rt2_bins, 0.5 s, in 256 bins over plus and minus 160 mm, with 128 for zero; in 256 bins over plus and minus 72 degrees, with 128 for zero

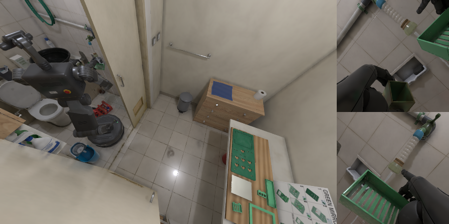R 568 -91 953, 52 -7 -85, 84 -13 52, 96, tips 16 6 125, 26 145 95, 3 90 125, -13 89 121, -28 89 109. L 632 121 931, 54 -16 -82, -72 42 -56, 42, tips 15 -17 124, 24 -74 125, 6 -75 125, -10 -43 56, -22 -41 51. Base. Camera -884 -704 1964, 51 -18 -84, -19 -98 9

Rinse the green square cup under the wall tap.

0 130 173 216 130 142 128 39 128 128 128 128 128 128 128 128 128 128 128 128 128 128 128 129 128 128 128 128 128 183 128 128 128 128 128 128 128 128 128 128 128 128 128 128 128 128 128 128
